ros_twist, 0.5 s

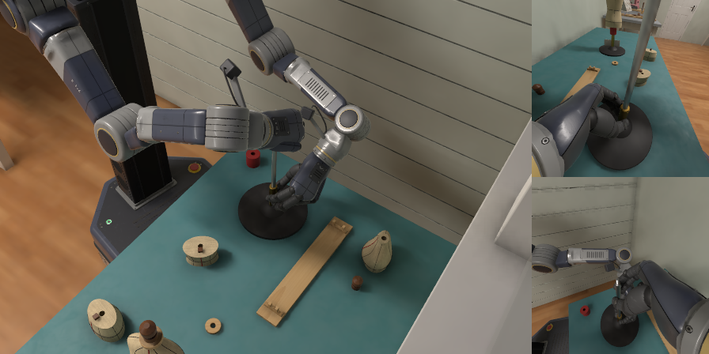R 513 22 271, -52 28 -81, 47 88 0, 12, tips 15 33 124, 24 60 126, 6 61 125, -10 41 66, -22 39 59. L 513 27 61, -53 -41 -74, -61 79 0, 10, tips 16 -34 124, 24 -59 125, 6 -60 125, -10 -43 56, -22 -42 50. Base. Camera 1035 -482 989, -47 44 -77, 67 74 1

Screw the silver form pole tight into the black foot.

right_twist: {linear: {x: 0.001, y: 0.000, z: -0.003}, angular: {x: 0.00, y: 0.00, z: 0.00}}
right_gripper: {position: 0.001}
right_thumb: {thumb_x: 0.000, thumb_y: 0.010, thumb_z: 0.000}
right_index: {index_x: 0.000, index_y: -0.014, index_z: 0.000}
right_middle: {middle_x: 0.000, middle_y: -0.011, middle_z: 0.000}
right_ring: {ring_x: 0.000, ring_y: 0.000, ring_z: 0.000}
right_little: {little_x: 0.000, little_y: 0.000, little_z: 0.000}
left_twist: {linear: {x: 0.000, y: 0.000, z: 0.000}, angular: {x: 0.00, y: 0.00, z: 0.00}}
left_gripper: {position: 0.010}
left_thumb: {thumb_x: 0.001, thumb_y: 0.036, thumb_z: 0.012}
left_index: {index_x: 0.003, index_y: -0.018, index_z: 0.005}
left_middle: {middle_x: 0.001, middle_y: -0.018, middle_z: 0.005}
left_ring: {ring_x: 0.000, ring_y: 0.000, ring_z: 0.000}
left_little: {little_x: 0.000, little_y: 0.000, little_z: 0.000}
cmd_vel: {linear: {x: 0.000, y: 0.000}, angular: {z: 0.000}}
